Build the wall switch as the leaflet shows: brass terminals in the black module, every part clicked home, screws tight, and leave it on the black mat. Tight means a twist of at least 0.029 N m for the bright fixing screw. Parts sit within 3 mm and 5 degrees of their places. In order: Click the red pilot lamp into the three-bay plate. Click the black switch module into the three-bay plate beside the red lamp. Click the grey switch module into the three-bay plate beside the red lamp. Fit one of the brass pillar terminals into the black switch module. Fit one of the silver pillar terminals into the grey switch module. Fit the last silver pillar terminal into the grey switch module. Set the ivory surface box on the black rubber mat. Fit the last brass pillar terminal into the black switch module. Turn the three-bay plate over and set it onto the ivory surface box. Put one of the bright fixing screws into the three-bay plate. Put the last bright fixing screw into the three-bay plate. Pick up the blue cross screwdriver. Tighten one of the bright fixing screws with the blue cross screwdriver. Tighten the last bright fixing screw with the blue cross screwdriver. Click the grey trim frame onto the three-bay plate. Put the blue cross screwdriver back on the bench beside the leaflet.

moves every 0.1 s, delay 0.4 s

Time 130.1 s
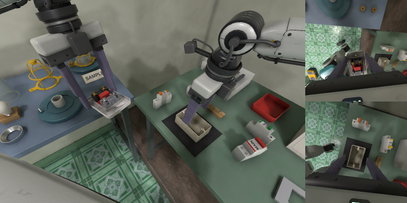C548 R534590322486598513567500574087e603519263 L470572317524595482560500580071e387529301 E521548

R505476482512491529500 L552492492488493471500e496513496
R504478485511496531500 L550491493489496470500
R504478487511498532500 L548490492489498470500
R504479488512499532500 L546490492490499470500
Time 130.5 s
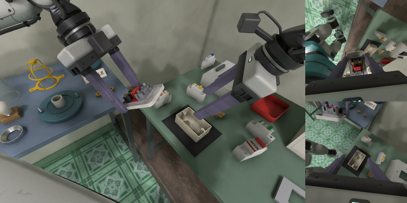C548 R536573314445580523538499592090e622528242 L496570312565571472539501592071e385535300 E521548

R505478488512500531500 L544490494490499471500
R506478488511500531500 L537492496491499475500
R505479490511500530500 L529494496493499480500
R494487497507500519500 L516496498496499488500
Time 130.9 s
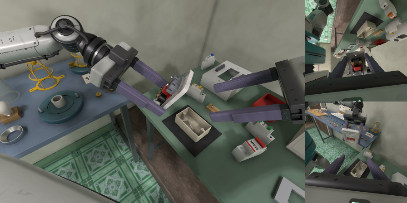C548 R538564308417547531535500594090e630544220 L515567309587537467536501593071e388544302 E521548

R482496505
R476499508
R478500508
R482500506
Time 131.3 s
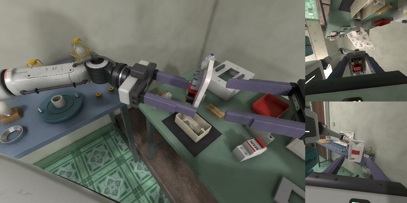C548 R540556304407503536536500593090e629556210 L529563307594501465535500594071e396559305 E521548

R486500505500500501474
R492500503
R498501501500500500500
hold
